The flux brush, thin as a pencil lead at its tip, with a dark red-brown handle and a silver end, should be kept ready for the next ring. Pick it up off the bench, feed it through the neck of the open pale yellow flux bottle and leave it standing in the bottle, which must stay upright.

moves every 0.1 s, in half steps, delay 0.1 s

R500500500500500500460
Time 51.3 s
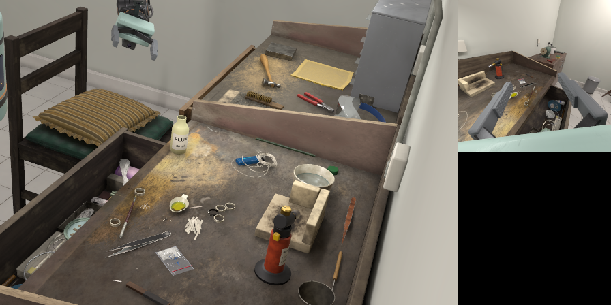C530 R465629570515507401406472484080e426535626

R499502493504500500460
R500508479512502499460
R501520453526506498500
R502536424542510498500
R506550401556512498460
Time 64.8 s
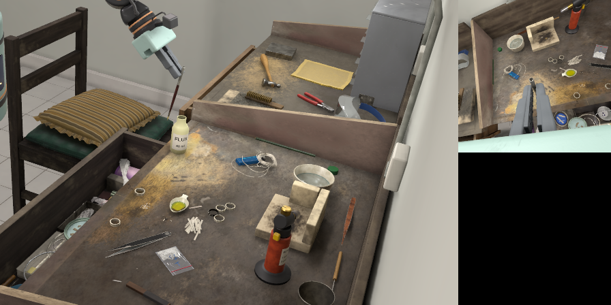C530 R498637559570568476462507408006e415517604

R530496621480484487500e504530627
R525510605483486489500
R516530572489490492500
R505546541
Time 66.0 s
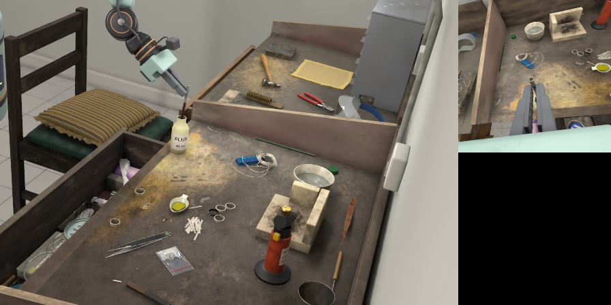C530 R500663577576561476469500405006e429542629

R496532500
hold
hold
hold
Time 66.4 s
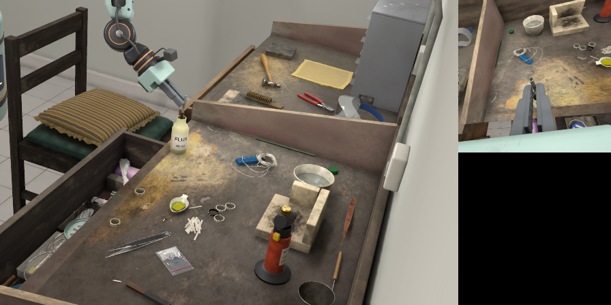C530 R500666577576561476469500405006e431546629

hold
R500500500500500500540
R500500500500500500540
R500500500500500500540
R499498502500500500540
R497498501500500500537
hold
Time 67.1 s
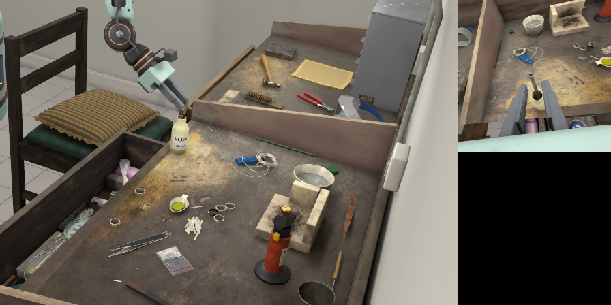C530 R500666577576561476469500405048e431546629

hold
R500500500
R495494502
R484484505
R462464511
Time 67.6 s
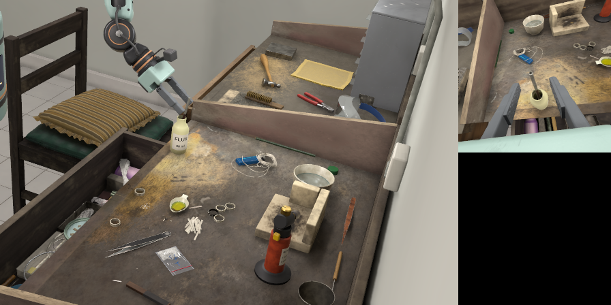C530 R499666577576561476469500405048e430545630

R437440520
R415422527
R404410530e423400516
R410418529
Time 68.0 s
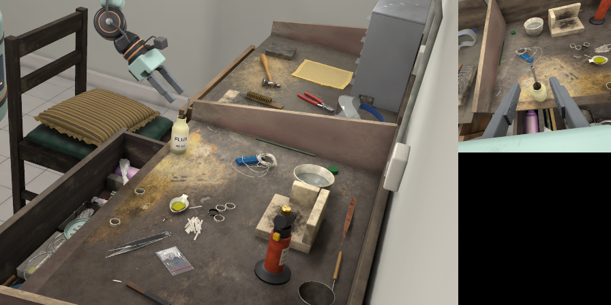C530 R488655581576561476470500405048e422534633

R427434522
R451458515
R475478509
hold
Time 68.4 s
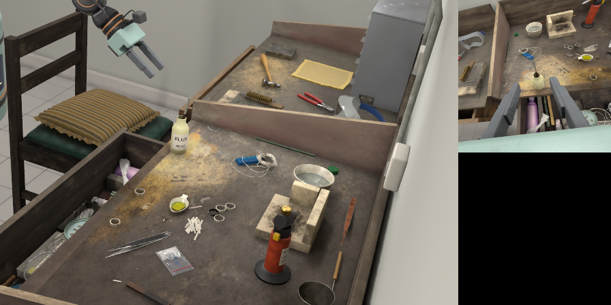C530 R478646584576561476469500405048e414524634

hold
hold
hold
hold
